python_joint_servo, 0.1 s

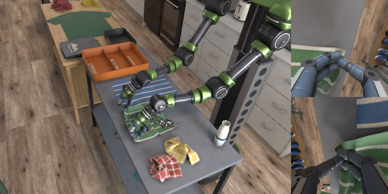R joints -15 34 57 -19 -39 -157, 777 -68 66, 26 0 -97, -97 -1 -26, 0, tips 0 0 141, 12 3 144, -12 3 144. L joints -7 35 57 -15 -38 -160, 793 156 64, 26 0 -97, 96 9 26, 0, tips 0 3 141, 12 -5 144, -12 -6 144. Torso joints 677. Base. Camera 1150 924 1083, -35 -67 -65, -90 42 5
right.servo_j([-0.261, 0.602, 1.002, -0.334, -0.681, -2.733])
right.gripper.move(0.000)
right.move_thumb(0.000, 0.000, 0.141)
right.move_index(0.012, 0.003, 0.144)
right.move_middle(-0.012, 0.003, 0.144)
left.servo_j([-0.122, 0.605, 0.990, -0.263, -0.656, -2.791])
left.gripper.move(0.000)
left.move_thumb(0.000, 0.003, 0.141)
left.move_index(0.012, -0.005, 0.144)
left.move_middle(-0.012, -0.006, 0.144)
torso.move(0.677)
base.move(0.000, 0.000, 0.000)

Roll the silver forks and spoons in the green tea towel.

right.servo_j([-0.258, 0.622, 0.923, -0.362, -0.619, -2.702])
right.move_thumb(0.000, 0.011, 0.134)
right.move_index(0.012, -0.008, 0.138)
right.move_middle(-0.012, -0.009, 0.138)
left.servo_j([-0.121, 0.633, 0.895, -0.289, -0.585, -2.760])
left.move_thumb(0.000, -0.015, 0.129)
left.move_index(0.012, 0.012, 0.135)
left.move_middle(-0.012, 0.012, 0.134)
